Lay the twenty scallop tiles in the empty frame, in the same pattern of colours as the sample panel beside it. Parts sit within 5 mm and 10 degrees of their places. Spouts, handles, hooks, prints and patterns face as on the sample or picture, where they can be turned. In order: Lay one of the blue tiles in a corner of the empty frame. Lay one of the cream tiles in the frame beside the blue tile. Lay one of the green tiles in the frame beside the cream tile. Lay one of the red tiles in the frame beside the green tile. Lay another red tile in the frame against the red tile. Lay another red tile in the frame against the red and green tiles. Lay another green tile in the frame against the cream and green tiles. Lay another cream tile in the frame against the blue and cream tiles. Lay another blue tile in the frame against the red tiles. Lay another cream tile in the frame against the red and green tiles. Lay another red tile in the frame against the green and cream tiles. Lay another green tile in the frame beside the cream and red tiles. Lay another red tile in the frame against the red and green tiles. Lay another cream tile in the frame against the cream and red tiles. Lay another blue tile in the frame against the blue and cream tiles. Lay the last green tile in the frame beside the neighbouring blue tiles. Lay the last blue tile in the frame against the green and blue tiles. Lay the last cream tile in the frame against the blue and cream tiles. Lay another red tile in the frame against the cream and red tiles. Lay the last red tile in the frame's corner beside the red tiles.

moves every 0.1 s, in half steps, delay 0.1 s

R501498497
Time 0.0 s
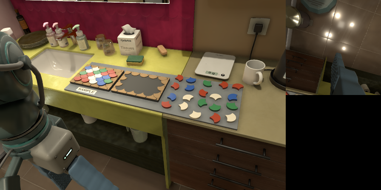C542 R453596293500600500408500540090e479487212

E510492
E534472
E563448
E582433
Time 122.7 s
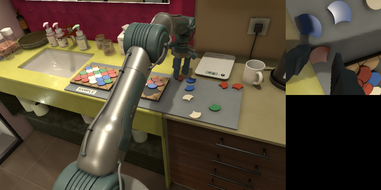C542 R521664456485598490419482445044e493573379

R502510501
R502520504
R501524503
R500518500
R499510497
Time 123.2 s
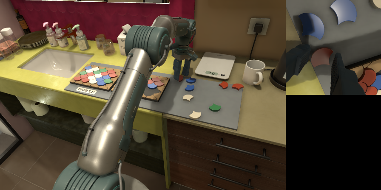C542 R522668457485598490419482445044e494575381

R499504497
hold
R498498496500500500487
hold
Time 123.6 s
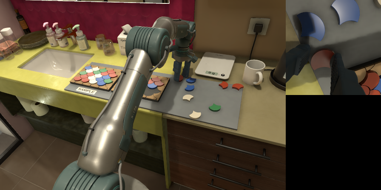C542 R522669457485598490419482445044e494576381

hold
hold
hold
R499498497500500500493
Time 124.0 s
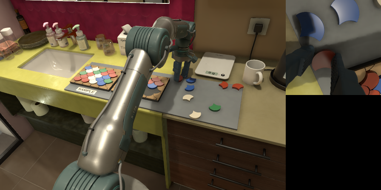C542 R522669457485598490419482445037e494576381

R499498497500500500504
hold
hold
hold
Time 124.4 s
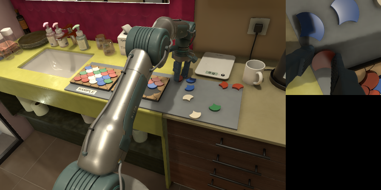C542 R522669457485598490419482445037e494576381

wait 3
R498480499
R497462498500502500500
R482452499500514500500
R461458496500532500500
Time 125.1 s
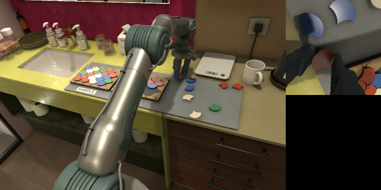C542 R522666457485598490418482445037e494574380

R431472498500556500500
R409484498500576500500
R387494499502592501500
R377496497502602502500
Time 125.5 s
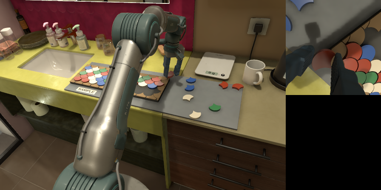C542 R507661457482598497403482486037e488564376

R372496496502608502500
R373496498500608502500
R376496499501606502500
R380498497500604500500
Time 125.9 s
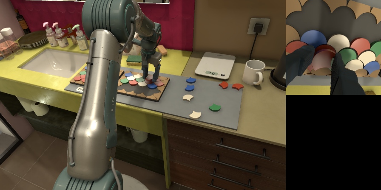C542 R481660456485598511420481556037e474550370

R391498495500594500500
R405498497502582501500
R432504499502560501500
R457514497499540502500
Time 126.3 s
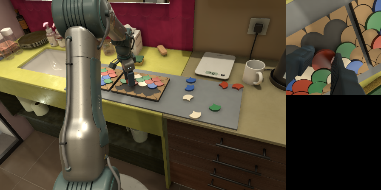C542 R459661456494598519469481593037e460544366

R480512496500520502500
R494504497
hold
R502496498500500500500
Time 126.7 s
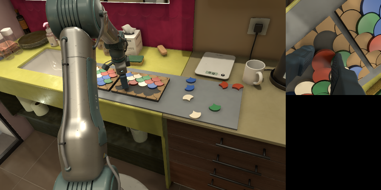C542 R455663456496598519481480596037e457544366

hold
R500498498
R502502496
R502506496
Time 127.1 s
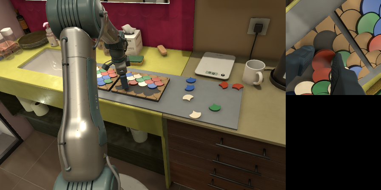C542 R455663456496598519481481596037e457544366

R504506500500498500500
R505504507
R503500506500498500500
R502500502500498500500
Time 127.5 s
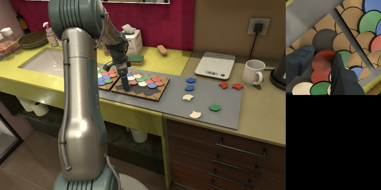C542 R456665457496598519480481596037e457545367

hold
R500498498500500500510
R501498496500500500503
hold
